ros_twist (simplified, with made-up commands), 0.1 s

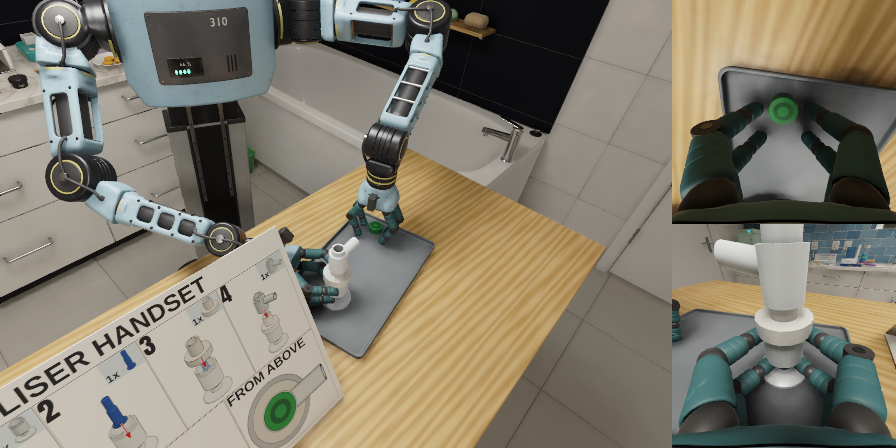R 573 119 37, 63 75 -19, 76 -65 0, 35, tips 18 -25 131, 19 26 130, -19 17 129, -19 -16 129. L 442 271 19, 0 0 -100, 74 67 0, 41, tips 18 28 131, 19 -29 131, -19 -28 131, -19 28 131. Base. Camera 1023 -103 641, -67 32 -67, 39 92 6

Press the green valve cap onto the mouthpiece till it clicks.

right_twist: {linear: {x: 0.000, y: 0.000, z: 0.000}, angular: {x: 0.00, y: 0.00, z: 0.00}}
right_gripper: {position: 0.019}
right_thumb: {thumb_x: 0.000, thumb_y: 0.000, thumb_z: 0.000}
right_index: {index_x: 0.000, index_y: 0.000, index_z: 0.000}
right_middle: {middle_x: 0.000, middle_y: 0.000, middle_z: 0.000}
right_ring: {ring_x: 0.000, ring_y: 0.000, ring_z: 0.000}
left_twist: {linear: {x: -0.001, y: 0.002, z: -0.005}, angular: {x: 0.00, y: 0.00, z: 0.00}}
left_gripper: {position: 0.033}
left_thumb: {thumb_x: 0.000, thumb_y: -0.066, thumb_z: 0.000}
left_index: {index_x: 0.000, index_y: 0.063, index_z: 0.001}
left_middle: {middle_x: 0.000, middle_y: 0.051, middle_z: 0.001}
left_ring: {ring_x: 0.000, ring_y: -0.045, ring_z: 0.001}
cmd_vel: {linear: {x: 0.000, y: 0.000}, angular: {z: 0.00}}
